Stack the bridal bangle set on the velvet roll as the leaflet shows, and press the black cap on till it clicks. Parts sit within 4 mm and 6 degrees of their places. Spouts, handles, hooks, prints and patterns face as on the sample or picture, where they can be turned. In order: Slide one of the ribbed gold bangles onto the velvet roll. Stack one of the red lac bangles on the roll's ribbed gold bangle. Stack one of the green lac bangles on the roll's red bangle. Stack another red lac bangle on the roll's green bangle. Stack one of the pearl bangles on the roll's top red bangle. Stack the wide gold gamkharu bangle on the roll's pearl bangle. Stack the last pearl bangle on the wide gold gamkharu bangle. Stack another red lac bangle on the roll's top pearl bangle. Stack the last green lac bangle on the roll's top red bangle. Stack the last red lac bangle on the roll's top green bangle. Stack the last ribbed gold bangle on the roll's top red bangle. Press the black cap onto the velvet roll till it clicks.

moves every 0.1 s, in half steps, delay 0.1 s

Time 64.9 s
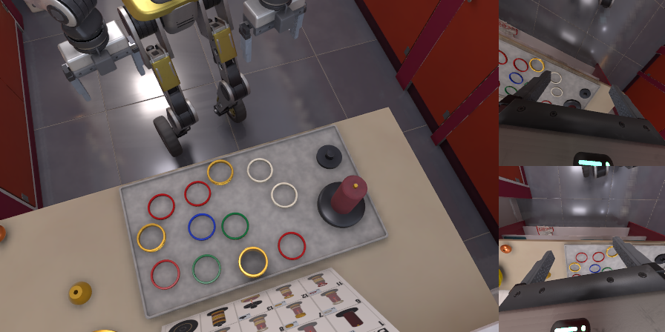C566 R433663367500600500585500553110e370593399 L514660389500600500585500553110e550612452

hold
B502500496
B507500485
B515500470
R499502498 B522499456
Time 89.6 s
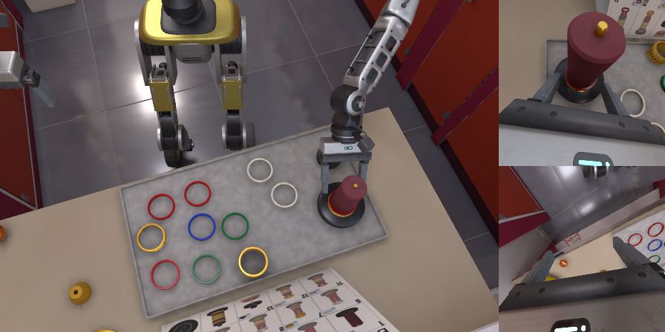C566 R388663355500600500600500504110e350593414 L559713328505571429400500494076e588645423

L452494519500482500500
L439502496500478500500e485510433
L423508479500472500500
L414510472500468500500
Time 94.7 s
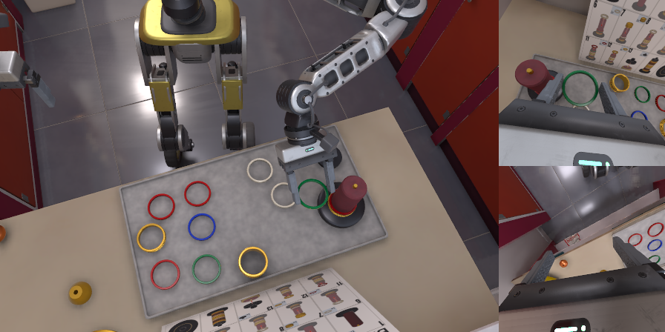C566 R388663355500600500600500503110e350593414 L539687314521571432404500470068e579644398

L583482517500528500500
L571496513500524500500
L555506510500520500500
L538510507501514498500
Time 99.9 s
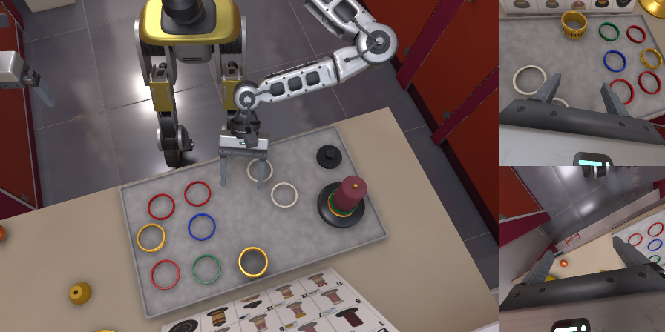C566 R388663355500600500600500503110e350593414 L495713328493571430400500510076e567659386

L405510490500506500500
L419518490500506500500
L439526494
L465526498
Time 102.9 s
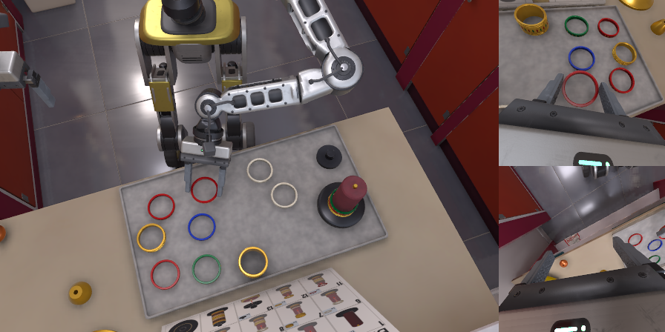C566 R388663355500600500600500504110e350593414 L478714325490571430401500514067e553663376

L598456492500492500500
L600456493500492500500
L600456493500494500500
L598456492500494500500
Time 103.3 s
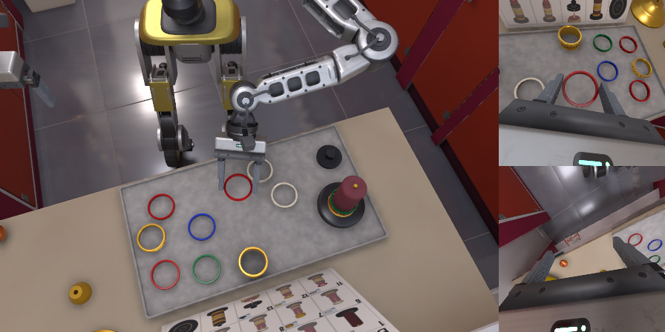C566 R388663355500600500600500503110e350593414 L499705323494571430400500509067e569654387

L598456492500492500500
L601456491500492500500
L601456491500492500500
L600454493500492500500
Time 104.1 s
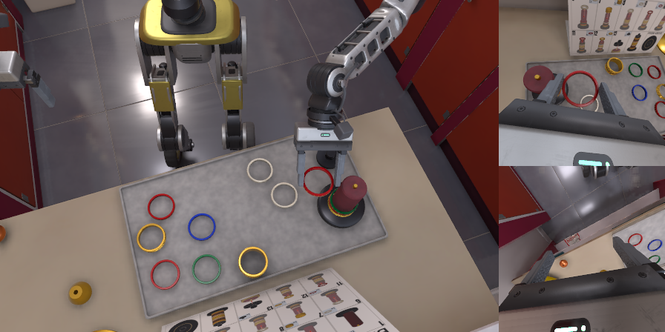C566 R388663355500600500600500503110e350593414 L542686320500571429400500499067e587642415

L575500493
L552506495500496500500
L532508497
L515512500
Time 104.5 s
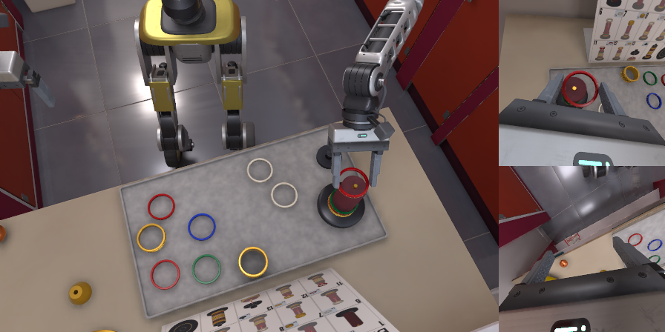C566 R388663355500600500600500503110e350593414 L558685318503571429400500495067e588642422

L504514501
L500510500
L498506499
L498504499
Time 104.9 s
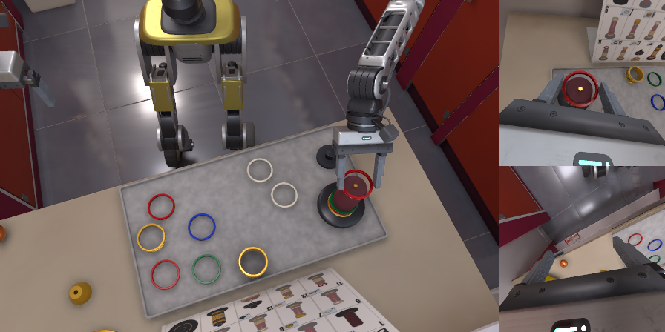C566 R388663355500600500600500503110e350593414 L560687318504571429400500495067e588642422

hold
hold
hold
L500510500
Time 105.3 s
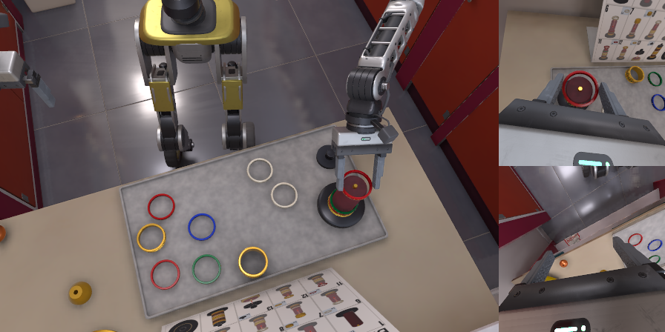C566 R388663355500600500600500503110e350593414 L560688318504571430400500495067e588642422

L500522500
L500542500
L502558501
L502570501
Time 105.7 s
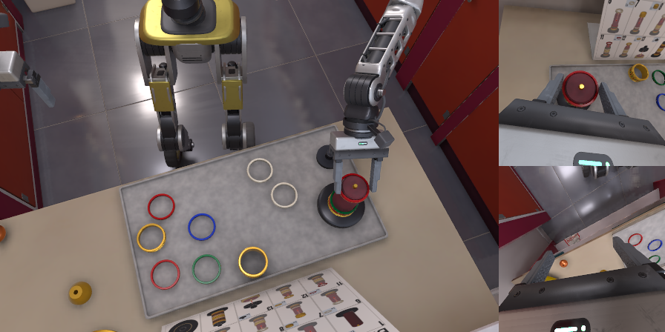C566 R388663355500600500600500503110e350593414 L560694318504571430400500495067e588643422

L500572500
L500566500e496508484
L500554500
L500536500
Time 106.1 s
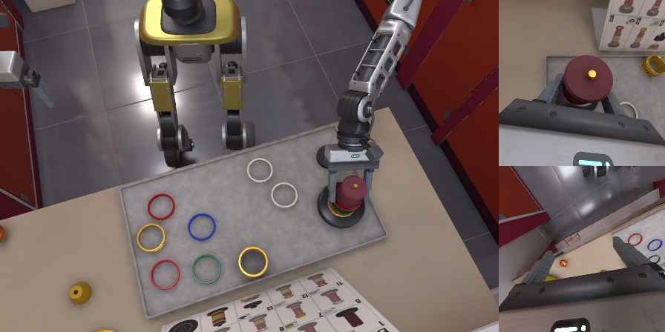C566 R388663355500600500600500504110e350593414 L560710318504571429400500495067e587646418

L499524502
hold
L500502500
hold
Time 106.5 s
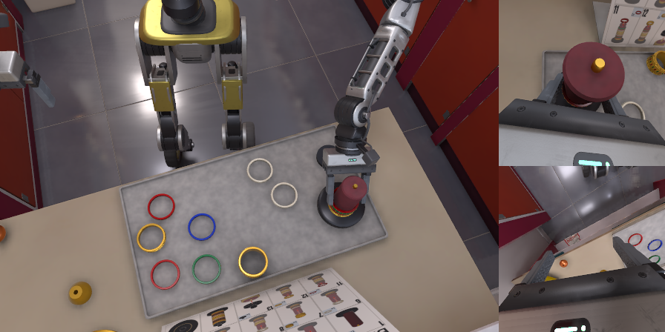C566 R388663355500600500600500503110e350593414 L560713318504571429400500495067e587647418

hold
L500502500500500500510
L500502500500500500509
hold
hold
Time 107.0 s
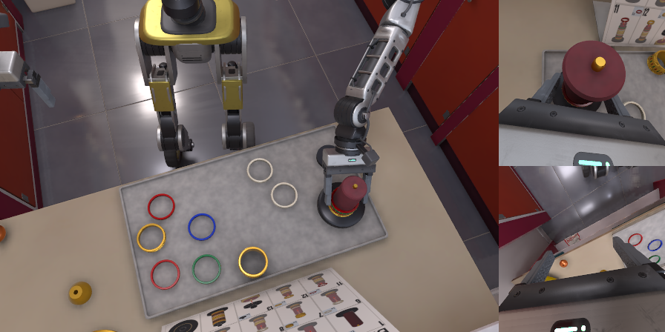C566 R388663355500600500600500503110e350593414 L560713318504571429400500495076e587647417

L499496504
L498494512
L500488529
L498482548
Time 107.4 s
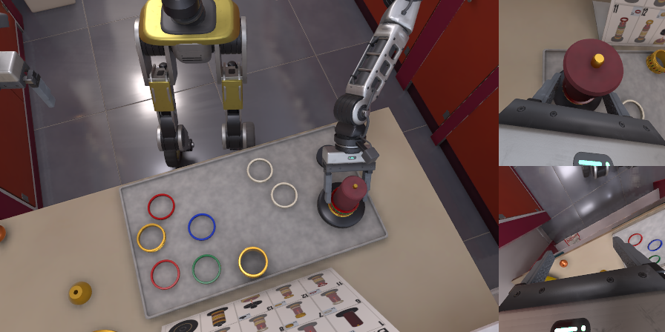C566 R388663355500600500600500503110e350593414 L560712320504571429400500495076e587647419

L492480556
L484482552
L471492535
L454504513500498500500
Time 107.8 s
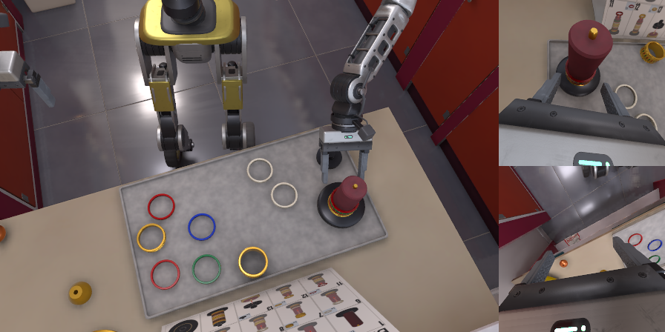C566 R388663355500600500600500504110e350593414 L558708331504571429400500494076e589644428

L435516493
L421522478500498500500
L412524472500496500500
L408522472500496500500
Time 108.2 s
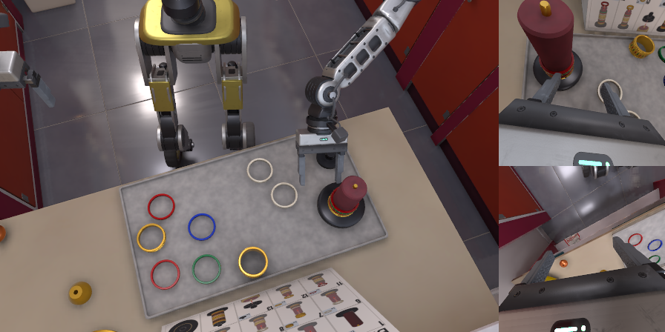C566 R388663355500600500600500503110e350593414 L543712329505571429400500493076e587647420

L417522477500496500500e464528418
L434526484500496500500
L457528489
L480528496
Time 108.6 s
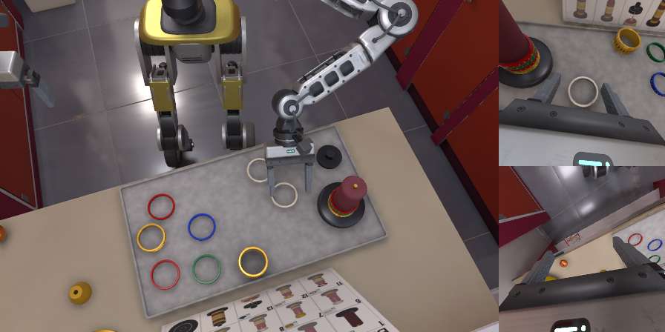C566 R388663355500600500600500504110e350593414 L526717325507571430401500490076e580654403

L494518500
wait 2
L500500500
hold
L500504500
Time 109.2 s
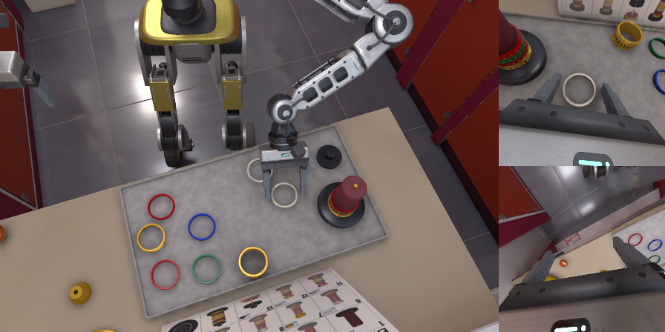C566 R388663355500600500600500503110e350593414 L525720325507571430401500490076e578657400

L500512500
L500516500
L500518500
L500514500
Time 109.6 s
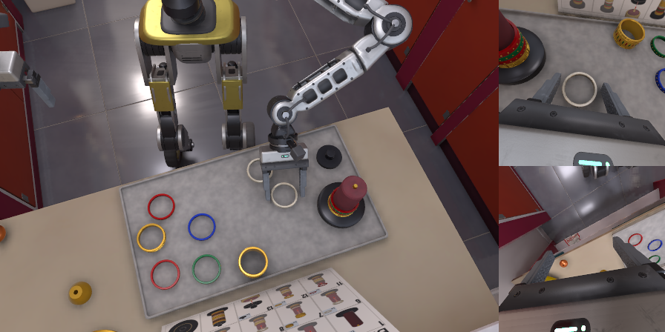C566 R388663355500600500600500503110e350593414 L525722325507571429401500490076e578658400

hold
hold
L500500500500500500495
hold
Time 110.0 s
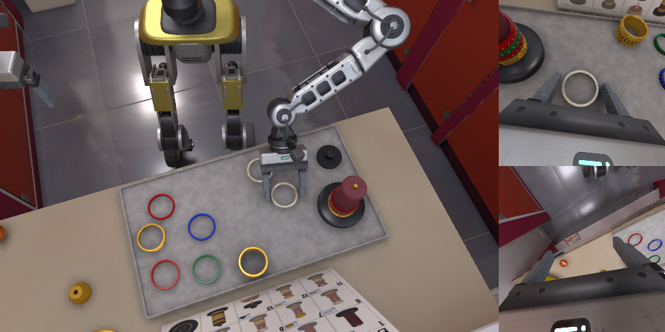C566 R388663355500600500600500503110e350593414 L525724325507571430401500490076e577659400

L500500500500500500495
hold
L500500500500500500495
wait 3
L500490500
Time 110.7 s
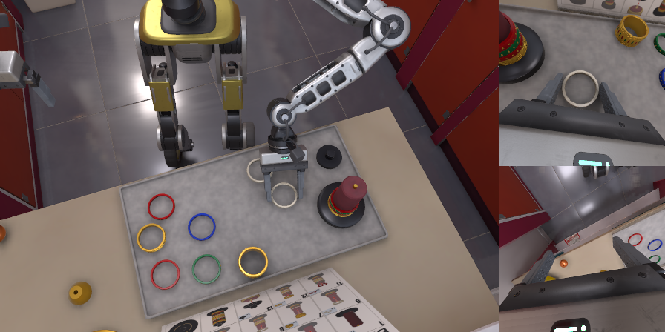C566 R388663355500600500600500503110e350593414 L525724325507571430401500490068e577659400

L500478500
L502458499
L507440498
L518422497
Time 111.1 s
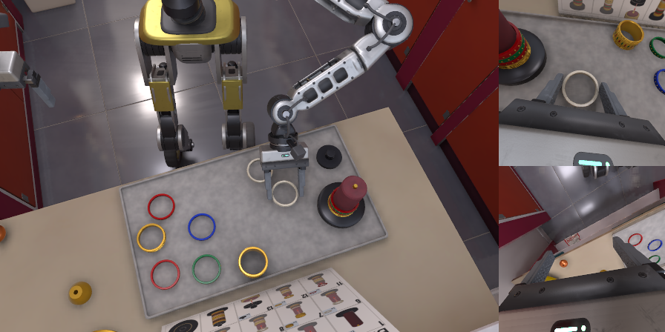C566 R388663355500600500600500503110e350593414 L525719325507571429401500490068e578656400

L528412496
L540408493500502500500
L547408491
L553414491500502500500
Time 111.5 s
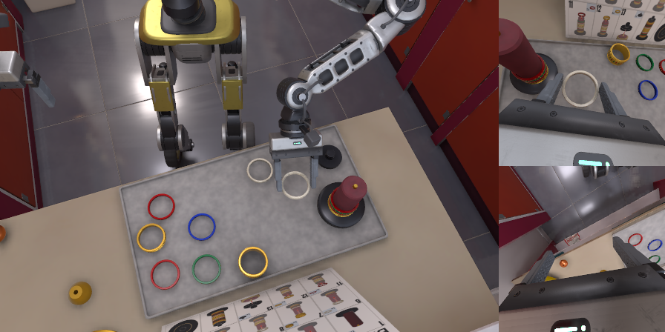C566 R388663355500600500600500503110e350593414 L531701324507571429400500490068e583648406

L560424489500502500500
L573448486500504500500
L582472485
L579494486500502500500
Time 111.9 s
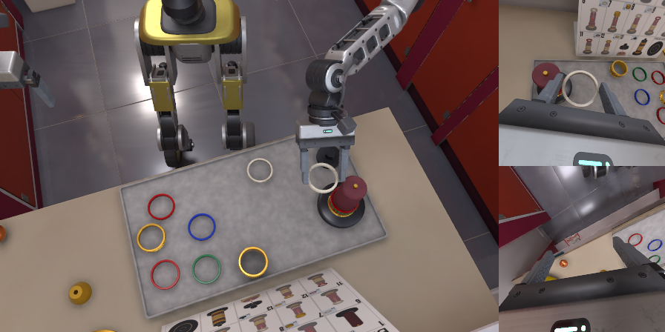C566 R388663355500600500600500503110e350593414 L544685321505571430400500493068e587642416

L567506487500502500500
L547508491
L528506496500502500500
L515508498
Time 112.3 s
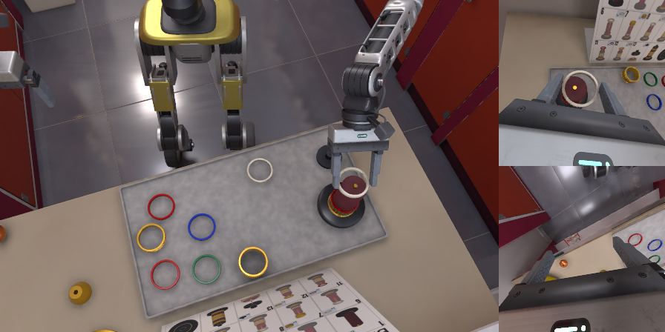C566 R388663355500600500600500503110e350593414 L558685318504571430400500494068e588642422

L504512499
L500512500
L498508499
L498504499
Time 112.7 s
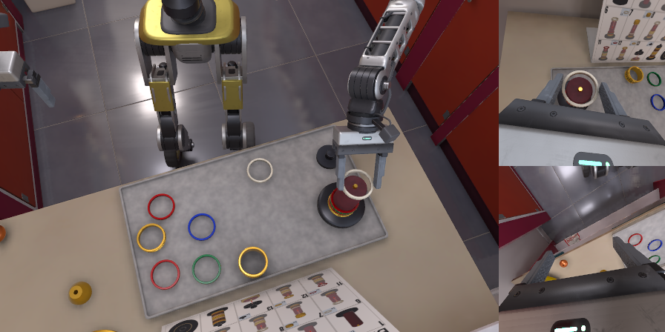C566 R388663355500600500600500503110e350593414 L560687318503571429400500495068e588642422

hold
hold
hold
L499508502
L499520502
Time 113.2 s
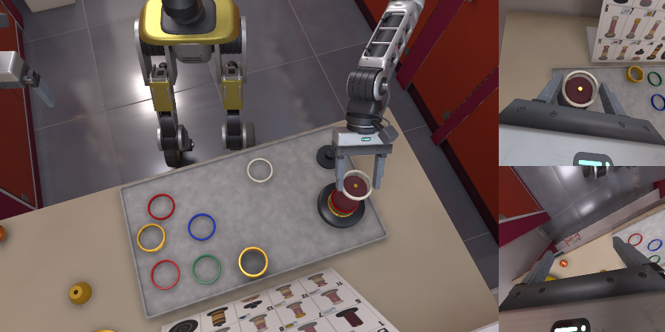C566 R388663355500600500600500503110e350593414 L560688318503571430400500495068e588642422

L500538500
L500554500
L500564500
L500568500
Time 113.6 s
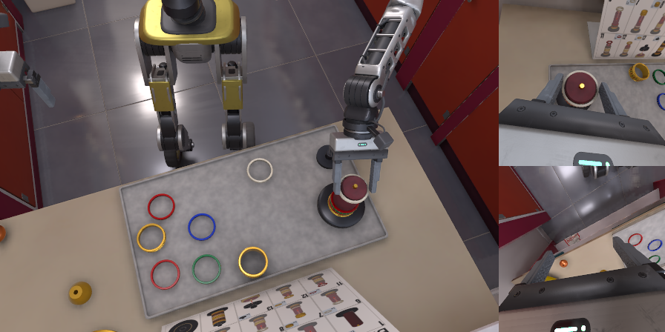C566 R388663355500600500600500503110e350593414 L560695318503571430400500495068e588644421

L500562500
L500550500
L499534502
L499520502e498498491
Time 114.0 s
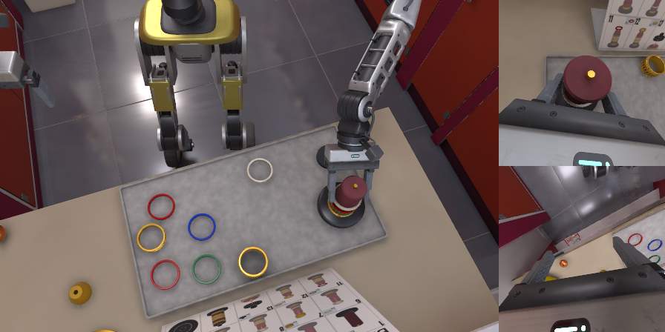C566 R388663355500600500600500503110e350593414 L560709318503571430400500495068e587647419

L500508500
hold
hold
hold
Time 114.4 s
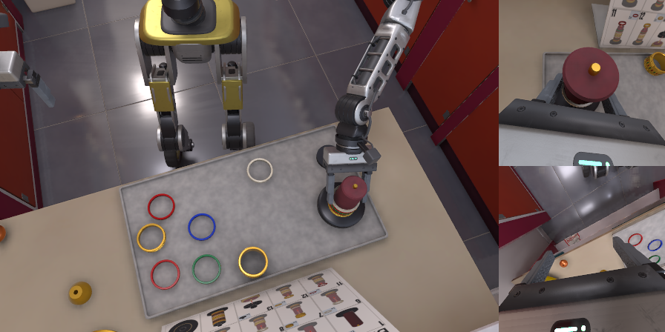C566 R388663355500600500600500503110e350593414 L560711318503571429400500495068e587646418

hold
L500502500500500500510
L500502500500500500508
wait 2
L501496504
